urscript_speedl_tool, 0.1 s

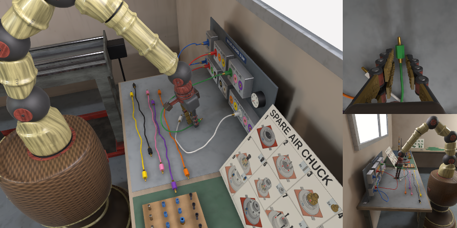R 29 721 757, 15 97 18, 51 8 -86, 22. Base. Camera 1506, -6 66 75, 100 9 0

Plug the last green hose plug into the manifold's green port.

speedl(in_tool([-0.009, 0.002, 0.009, 0.00, 0.00, 0.00]), a=5)
rq_move(255)
set_base([0.000, 0.000, 0.00])
